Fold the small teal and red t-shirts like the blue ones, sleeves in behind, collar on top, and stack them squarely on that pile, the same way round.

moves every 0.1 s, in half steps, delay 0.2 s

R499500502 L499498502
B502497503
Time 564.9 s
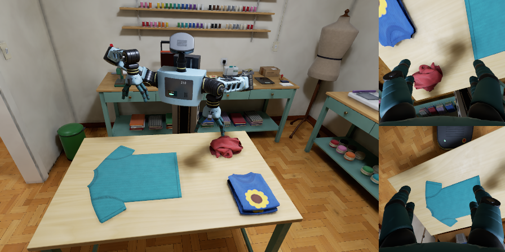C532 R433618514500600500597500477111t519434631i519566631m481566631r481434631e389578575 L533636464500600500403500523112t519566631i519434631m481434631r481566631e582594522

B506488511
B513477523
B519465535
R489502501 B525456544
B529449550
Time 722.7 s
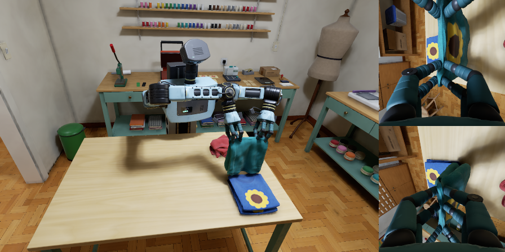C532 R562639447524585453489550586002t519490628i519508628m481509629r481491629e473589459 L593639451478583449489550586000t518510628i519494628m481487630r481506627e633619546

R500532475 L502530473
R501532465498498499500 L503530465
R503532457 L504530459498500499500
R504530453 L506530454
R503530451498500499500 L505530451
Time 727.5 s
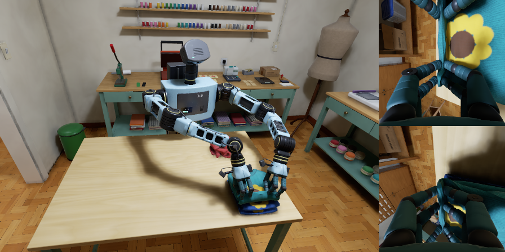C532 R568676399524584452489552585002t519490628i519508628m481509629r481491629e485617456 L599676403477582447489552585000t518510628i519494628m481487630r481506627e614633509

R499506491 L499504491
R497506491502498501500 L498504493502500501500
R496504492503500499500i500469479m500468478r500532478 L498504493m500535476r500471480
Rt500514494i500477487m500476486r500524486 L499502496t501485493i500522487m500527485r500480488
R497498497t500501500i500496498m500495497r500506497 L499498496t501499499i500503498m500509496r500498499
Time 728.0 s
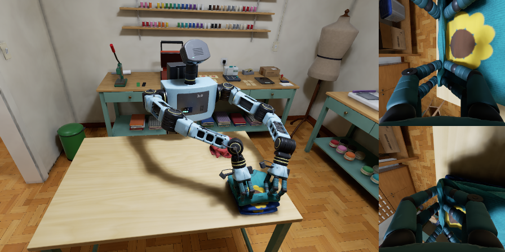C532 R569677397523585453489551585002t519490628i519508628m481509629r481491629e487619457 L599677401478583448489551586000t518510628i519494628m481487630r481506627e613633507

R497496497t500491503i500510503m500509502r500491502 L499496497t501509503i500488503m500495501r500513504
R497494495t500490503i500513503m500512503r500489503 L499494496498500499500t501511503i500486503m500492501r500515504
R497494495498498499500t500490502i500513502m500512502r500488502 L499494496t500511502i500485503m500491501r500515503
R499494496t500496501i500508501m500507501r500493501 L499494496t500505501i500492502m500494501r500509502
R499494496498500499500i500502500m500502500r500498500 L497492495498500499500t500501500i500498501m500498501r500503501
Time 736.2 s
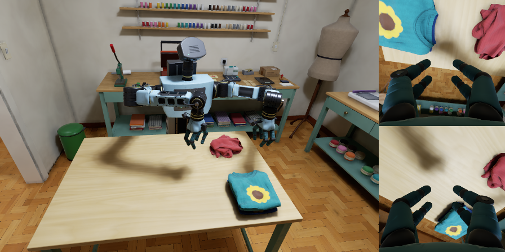C532 R513645452500600500570500571039t519472631i519528631m481528631r481472631e440597475 L595645459500600500474500597040t519528631i519472632m481472631r481528632e617613530

B448507470
B458506476
B471504483
B486502492
hold
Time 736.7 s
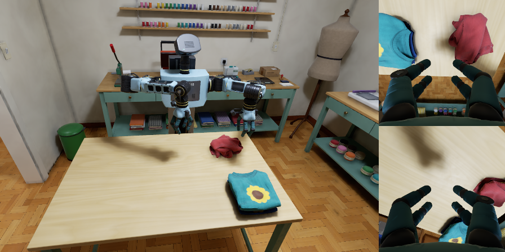C532 R497645481500600500578500562039t519472631i519528631m481528631r481472631e427597511 L579644478500600499485501599040t519528631i519472632m481472631r481528632e608613545

L499502496
hold
hold
hold
hold
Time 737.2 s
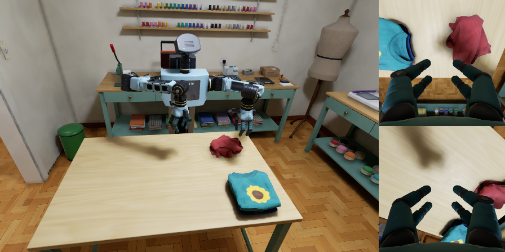C532 R495646482500600501579500561039t519472631i519528631m481528631r481472631e426597515 L578646479500600500487500599040t519528631i519472632m481472631r481528632e607613547

hold
hold
hold
hold
L501498504500498500500
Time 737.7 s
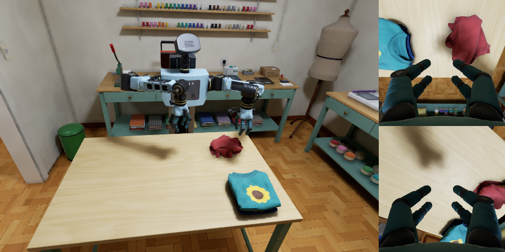C532 R495645483500600500579500561039t519472631i519528631m481528631r481472631e426597516 L578645480500600500487500599040t519528631i519472632m481472631r481528632e607613547

L503498505500494500500
L508500509500488500500
L513500512500484500500
L519502519500476500500
L524502522500470500500
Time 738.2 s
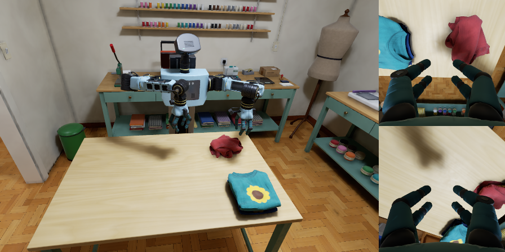C532 R495645484500600500579500561039t519472631i519528631m481528631r481472631e426597516 L578645480500600500484500599040t519528631i519472632m481472631r481528632e608613547

L530504526500464500500
L533506529500460500500
L532508531500458500500
L532510533500456500500
L529512534500456500500
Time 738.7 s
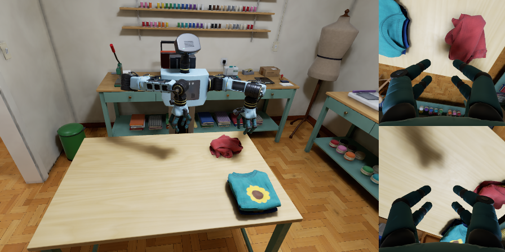C532 R495645484500600500579500561039t519472631i519528631m481528631r481472631e426597516 L584646484500600499463500593040t519528631i519472632m481472631r481528632e612614552

L528512536502456501500
L528514536502458501500
L528514536502456501500
L527516536501456498500
L524516537501452498500
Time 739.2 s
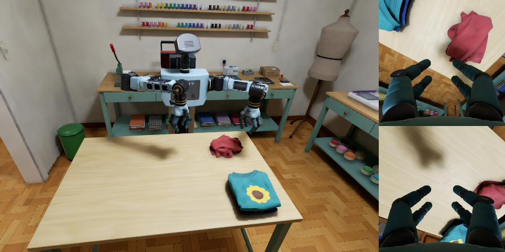C532 R495645484500600500579500561039t519472631i519528631m481528631r481472631e426597516 L590649491500600500436500576040t519528631i519472632m481472631r481528632e617616560

L523518539500452500500
L521520540500452500500
L520524542500452500500
L520526542500452500500
L520530544500450500500
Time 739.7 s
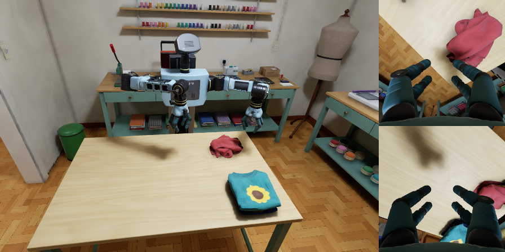C532 R495645484500600500579500561039t519472631i519528631m481528631r481472631e426597516 L596653499500600500414500550040t519528631i519472632m481472631r481528632e621618568

L518530543500452500500
L516530543502454501500
L515528540502458501500
L513524533500464500500
L508520528500472500500
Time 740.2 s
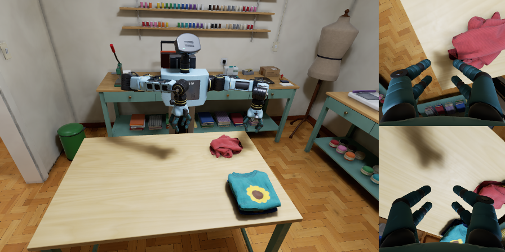C532 R495645484500600500579500561039t519472631i519528631m481528631r481472631e426597516 L601659507500600499402500517040t519528631i519472632m481472631r481528632e625620579

L504514520500480500500
L502508515500486500500
L500504508
hold
hold
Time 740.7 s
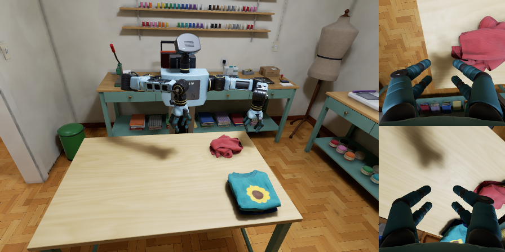C532 R495645484500600500579500561039t519472631i519528631m481528631r481472631e426597516 L603663513500600500400500497040t519528631i519472632m481472631r481528632e626621585

hold
hold
hold
L500498500
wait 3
L497500501500502500500
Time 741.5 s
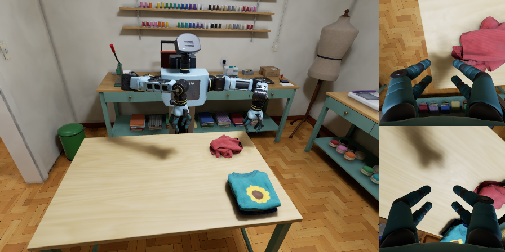C532 R495645484500600500579500561039t519472631i519528631m481528631r481472631e426597516 L603664513500600500400500496040t519528631i519472632m481472631r481528632e626621585

L497500501500504500500
L496500501500510500500
L496502501500516500500
L496504501500524500500
L496506501501530498500
L496508501501536498500
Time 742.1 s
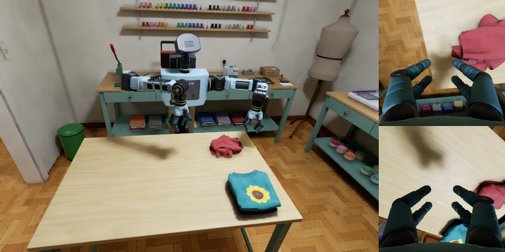C532 R495645484500600500579500561039t519472631i519528631m481528631r481472631e426597516 L603664513500600500400500502040t519528631i519472632m481472631r481528632e626621585

L494510498500542500500
L494512498500544500500
L492514498500546500500
L492514500500548500500
L492516500500548500500
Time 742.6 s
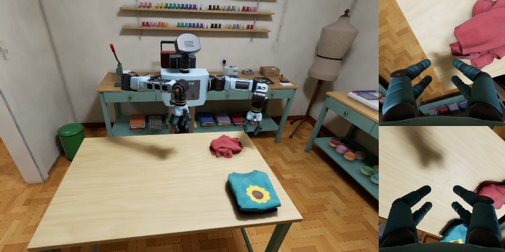C532 R495645484500600500579500561039t519472631i519528631m481528631r481472631e426597516 L602666512500600500404500530040t519528631i519472632m481472631r481528632e626621584

L492516500500548500500e501498496
L492518498500548500500e501498496
L492520498498548499500e501500496
L492522498498548499500e501504496
L492522500500546500500e501504496
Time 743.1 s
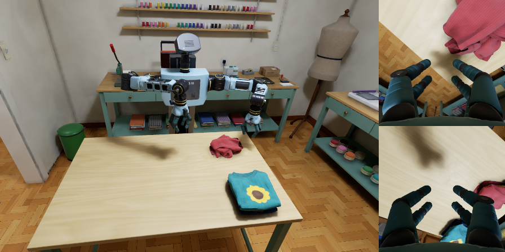C532 R495645484500600500579500561039t519472631i519528631m481528631r481472631e426597516 L601670512500600500421500561040t519528631i519472632m481472631r481528632e625621584

L492522500500546500500e499504496
L491522501500546500500e502502494
L491524501500548500500
L491524501500548500500
L492524500500546500500
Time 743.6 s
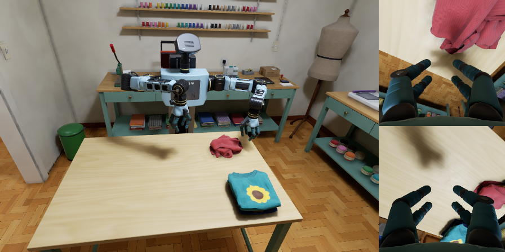C532 R495645484500600500579500561039t519472631i519528631m481528631r481472631e426597516 L600676511500600500446500584040t519528631i519472632m481472631r481528632e625622583

L490524499500540500500
L489526501500532500500
L489528501500524500500
L489530501498520499500
L489530501498516499500
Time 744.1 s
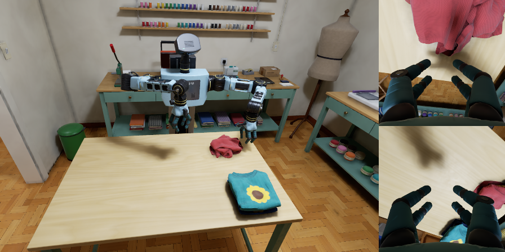C532 R495645484500600500579500561039t519472631i519528631m481528631r481472631e426597516 L598681511500600500473500596040t519528631i519472632m481472631r481528632e625623582

L491528501500514500500
L491522501500512500500
L494518500500510500500
L494512500
L496508501500504500500
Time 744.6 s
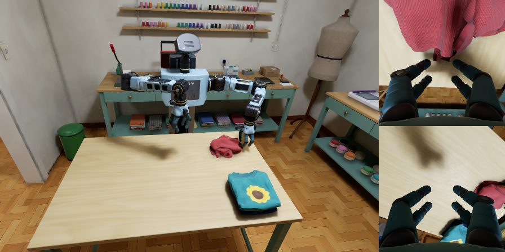C532 R495645484500600500579500561039t519472631i519528631m481528631r481472631e426597516 L597687511500600500484500599040t519528631i519472632m481472631r481528632e625624581

hold
L497500501500502500500
hold
hold
L497502501
L497506501
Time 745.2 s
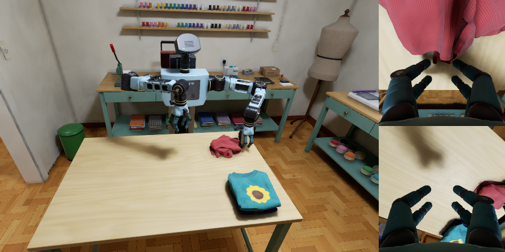C532 R495645484500600500579500561039t519472631i519528631m481528631r481472631e426597516 L596689510500600500487500599040t519528631i519472632m481472631r481528632e625625581

L496512501
L494516500
L493518502
L492518500
L494516500
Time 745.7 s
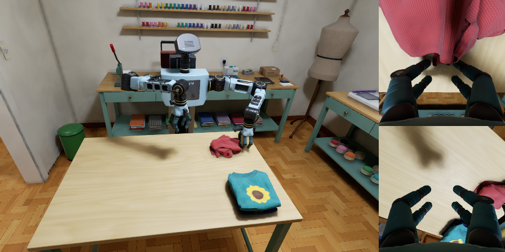C532 R495645484500600500579500561039t519472631i519528631m481528631r481472631e426597516 L596691510500600500487500599040t519528631i519472632m481472631r481528632e625625580

L494512500
hold
L497502501
hold
Lt500499499i500502499m500501499r500498499
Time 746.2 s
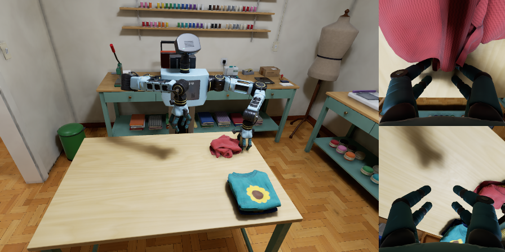C532 R495645484500600500579500561039t519472631i519528631m481528631r481472631e426597516 L595694510500600500487500599040t519528631i519472632m481472631r481528632e625626579

Lt500492498i500513497m500512497r500487497
Lt500485495i500524492m500523492r500476492
Lt500480493i500530488m500531488r500470488
Lt500484494i500523490m500523490r500477490
Lt500493499i500509498m500509498r500491498
Lt500497501i500502501m500503501r500497500
Lt500500502i500499502m500499502r500501502
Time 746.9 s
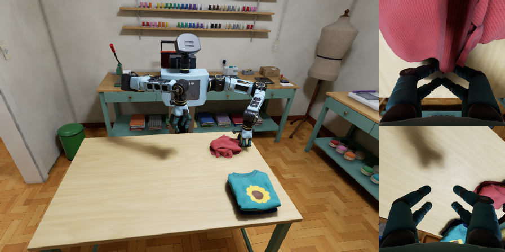C532 R495645484500600500579500561039t519472631i519528631m481528631r481472631e426597516 L595694510500600500487500599000t519511626i519495624m481494624r481505625e625626579

Lt500507504i500487506m500489505r500512505
Lt500508504i500485506
Lt500506503i500490505m500493504r500507504
Lt500497499i500506499m500505499r500494499
Lt500489496i500518493m500516494r500484494
Lt500485494i500524489m500522490r500478490
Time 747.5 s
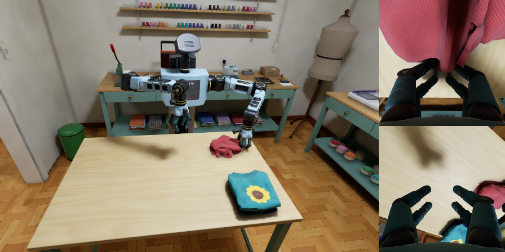C532 R495645484500600500579500561039t519472631i519528631m481528631r481472631e426597516 L595694510500600500487500599019t519518631i519483632m481484631r481515631e625626579

Lt500486494i500521489m500520490r500481490
Lt500488495i500517491m500517491r500483491
Lt500486494i500521488m500520489r500480489
Lt500479489i500529480m500528481r500472480
Lt500478488i500531478m500529479r500470479
Lt500478487i500531477m500530478r500470478
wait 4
L499490502
L499480502
L500464500
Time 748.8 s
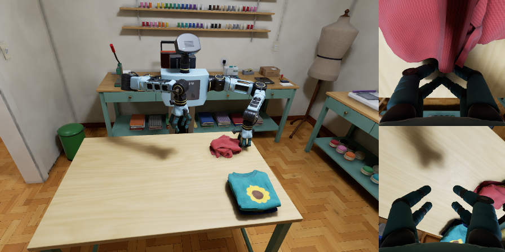C532 R495645484500600500579500561039t519472631i519528631m481528631r481472631e426597516 L595694510500600500487500599000t519510629i519494628m481495628r481505628e625626579

L500452500
L502444501
L502440501
L502440501
L501442498
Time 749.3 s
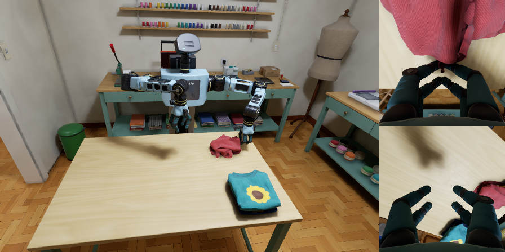C532 R495645484500600500579500561039t519472631i519528631m481528631r481472631e426597516 L595686510500600500487500599000t519510629i519494628m481495628r481505628e625625580

L500452500
L500462500
L500476500
hold
hold
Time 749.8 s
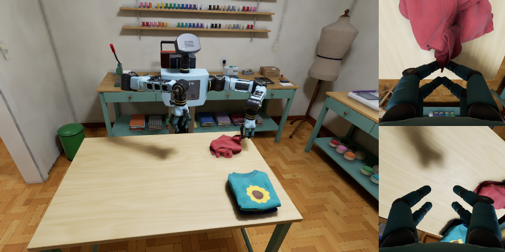C532 R495645484500600500579500561039t519472631i519528631m481528631r481472631e426597516 L596676510500600500487500599000t519510629i519494628m481495628r481505628e625623580

L497498501
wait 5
L497494501
R495498503499500497500 L497490501498500499500
R491498501497498495500 L496480501496500501500
R487496502496496492500 L493470502
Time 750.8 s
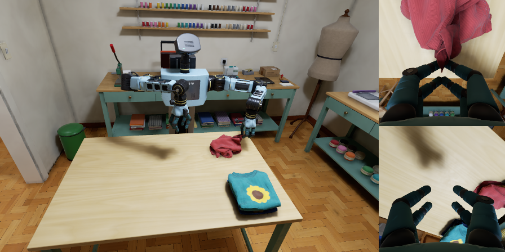C532 R495645484500600500579500561039t519472631i519528631m481528631r481472631e426597516 L596675509500600500487500599000t519510629i519494628m481495628r481505628e625623580

R480494502494496492500 L491456501493500502500
R479492502493494489500 L489444503493500502500
R475492500492494485500 L485432500491500503500
R472490502491492482500 L482422498491500503500
R468490502490490480500 L476410497489500503500e496478492
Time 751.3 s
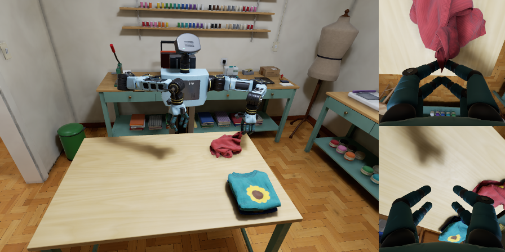C532 R493644484506600497577498563039t519472631i519528631m481528631r481472631e421598517 L595667509499600496487504599000t519510629i519494628m481495628r481505628e625622581

R466490502490490480500 L471400497487500502500
R464490501488490479500 L470394497486500504500
R464488501488490477500 L468392496486500504500
R466488502486488477500 L464392493486500506500
R468488501488488477500 L463390492484500505500
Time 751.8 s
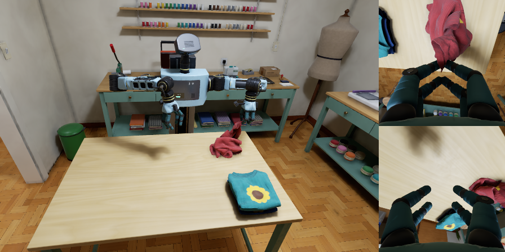C532 R487642483520597489572492569039t519472631i519528631m481528631r481472631e409601521 L590647508496599487487513598000t519510629i519494628m481495628r481505628e625618580

R470488501488490477500 L459390489481500507500
R471488499488490477500 L457388489479500506500
R473488500486490477500 L455386484477500507500
R473488500486488477500 L450386480475500507500e480458462
R475488500486488477500 L447384475474500509500
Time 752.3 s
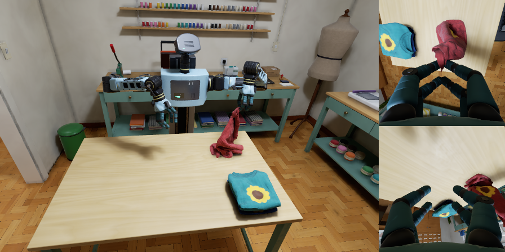C532 R481640483537591483565488575039t519472631i519528631m481528631r481472631e396606528 L582624505492596474486524596000t519510629i519494628m481495628r481505628e623612574

R477490501488490477500 L444384470474500509500
R479490502486490479500 L441386467474500509500
R481490500483492480500 L437390466474500509500
R483488501481492479500 L437396466474500509500
R483488501481492479500 L436400465472500508500
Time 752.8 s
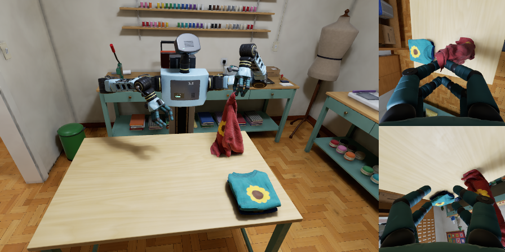C532 R476637483553582478556486581039t519472631i519528631m481528631r481472631e387611536 L570600499487590458484540590000t519510629i519494628m481495628r481505628e617603565

R482490503483492480500 L436406465475500507500
R483490501483492480500 L435412467475500507500e453452469
R483490501481494479500 L433418466477500507500e452454472
R485488502482494478500 L432422464477500507500e451456476
R485488502482494478500 L430424463477500505500
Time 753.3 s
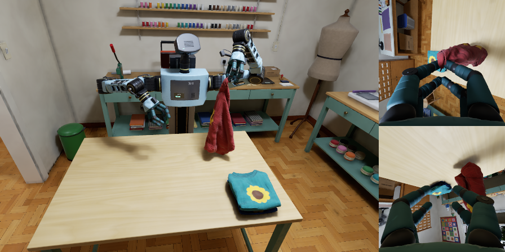C532 R473635482565570471550489586039t519472631i519528631m481528631r481472631e381615545 L557580491482580443481554582000t519510628i519494628m481495628r481505628e607593556

R487490500481492479500 L428426463477500505500
R487490500481492479500 L426430462479500506500
R489490501481492479500 L426434462479500508500
R491490501483492480500 L428440463479500506500
R495490503485494483500 L433448466479500506500
